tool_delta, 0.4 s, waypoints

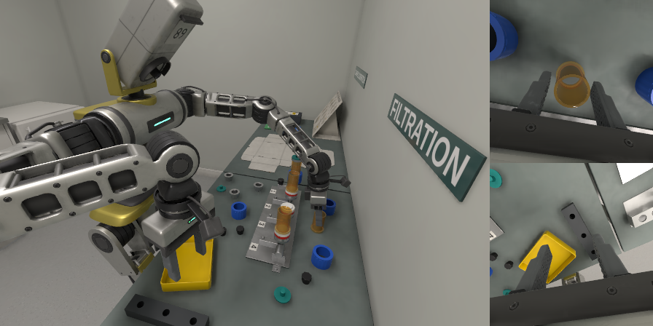R -98 350 287, 0 100 0, -54 0 -84, 55. L 267 538 625, 16 99 -5, -30 0 -95, 53. Base. Camera 594, 1 46 89, 100 -1 0

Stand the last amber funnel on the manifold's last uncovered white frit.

R500500500 L502500490500500500480 B500500500
